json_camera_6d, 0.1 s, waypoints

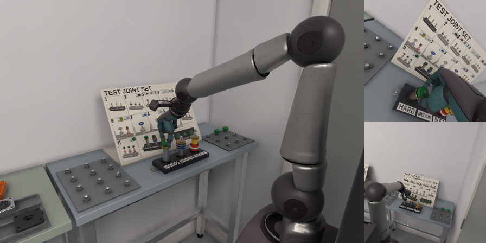R -59 71 854, -1 94 34, -54 -29 79, 13, tips 16 27 124, 15 66 125, 6 44 64, -10 41 57, -22 41 52. Base. Camera 428, 3 -95 -32
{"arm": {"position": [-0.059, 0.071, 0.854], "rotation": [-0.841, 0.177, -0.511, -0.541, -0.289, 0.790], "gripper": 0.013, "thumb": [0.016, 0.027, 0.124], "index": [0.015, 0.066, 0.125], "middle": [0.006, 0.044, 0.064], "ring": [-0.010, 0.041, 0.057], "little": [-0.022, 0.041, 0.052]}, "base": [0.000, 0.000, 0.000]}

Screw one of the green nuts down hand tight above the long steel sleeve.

{"arm": {"position": [-0.060, 0.072, 0.854], "rotation": [-0.958, 0.093, -0.273, -0.288, -0.329, 0.899], "gripper": 0.000, "thumb": [0.019, 0.062, 0.109], "index": [0.022, 0.030, 0.108], "middle": [0.006, 0.045, 0.063], "ring": [-0.010, 0.043, 0.056], "little": [-0.021, 0.041, 0.052]}, "base": [0.000, 0.000, 0.001]}
